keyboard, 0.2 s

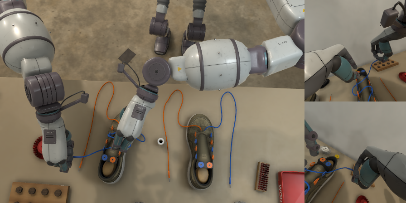R -273 868 63, 2 98 -22, -6 -22 -97, 0, tips 25 48 133, 28 65 136, 8 56 79. L -121 845 109, -43 80 -41, 8 49 87, 3, tips 21 -41 153, 24 -75 155, 9 -54 93. Base. Camera 1023, -1 96 27, 100 1 0

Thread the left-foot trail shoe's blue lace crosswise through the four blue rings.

R> a11 r14 s8 q1 j2 thumb 0 0 -1 index 0 -1 -1 L> d11 r15 s6 i7 e4 l1
